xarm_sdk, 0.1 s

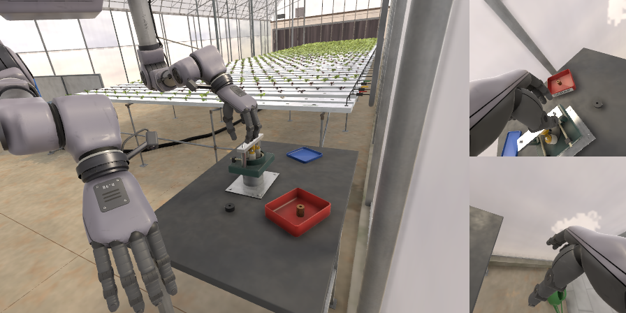R 623 -6 134, 0 0 -100, 100 0 0, 96, tips 15 -12 123, 26 105 124, 5 106 125, -16 106 122, -40 102 103. L 391 327 180, 1 1 -100, -94 -34 -1, 34, tips 15 -23 125, 23 -71 126, 5 -72 125, -11 -40 66, -27 -38 59. Camera 928 -34 412, -77 48 -41, 56 83 -8
right.set_servo_cartesian([623.0, -6.1, 133.7, 180.0, 0.1, 90.0])
right.set_gripper_position(850)
right.move_thumb(15.0, -12.0, 123.1)
right.move_index(25.9, 105.4, 124.4)
right.move_middle(5.0, 106.3, 125.3)
right.move_ring(-16.1, 106.2, 121.7)
right.move_little(-39.7, 102.0, 103.2)
left.set_servo_cartesian([391.0, 326.6, 179.6, -179.5, 0.2, -70.3])
left.set_gripper_position(300)
left.move_thumb(14.7, -22.5, 124.7)
left.move_index(22.7, -71.3, 125.5)
left.move_middle(5.0, -71.6, 125.4)
left.move_ring(-11.3, -40.1, 65.7)
left.move_little(-27.0, -37.6, 59.3)

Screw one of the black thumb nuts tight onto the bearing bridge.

right.set_servo_cartesian([622.8, -5.9, 133.6, 180.0, 0.0, 90.0])
left.set_servo_cartesian([411.2, 287.6, 148.9, -179.5, 0.3, -76.9])
left.set_gripper_position(306)
left.move_thumb(14.8, -21.8, 124.7)
left.move_index(22.6, -70.6, 125.5)
left.move_middle(5.0, -70.8, 125.3)
left.move_ring(-11.5, -40.0, 65.4)
left.move_little(-27.3, -37.8, 59.0)
